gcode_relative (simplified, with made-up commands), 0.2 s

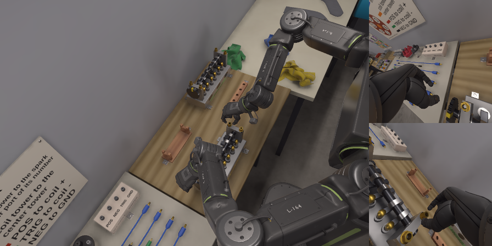R 474 -28 168, 2 1 -100, 98 20 2, 13, tips 12 21 104, 13 55 105, 5 38 53, -9 35 48, -18 34 44. L 502 286 204, -9 -11 -99, -66 -74 14, 12, tips 12 -22 104, 13 -57 105, 5 -36 62, -8 -34 56, -18 -33 50. Base. Camera 275 560 1108, 33 -45 -83, -88 -46 -10

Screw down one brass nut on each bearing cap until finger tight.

T1 G91 G1 X0.0 Y-0.3 Z5.4 A-0.7 B1.7 C17.9 S14.8
T1 M100 (index) 0.9 -1.7 -0.2
T1 M100 (middle) 0.0 -1.1 2.8
T1 M100 (ring) 0.0 0.8 2.1
T1 M100 (little) -1.1 0.0 2.1
T2 G91 G1 X-5.7 Y-27.9 Z-15.2 A-1.6 B1.1 C15.2 S14.6
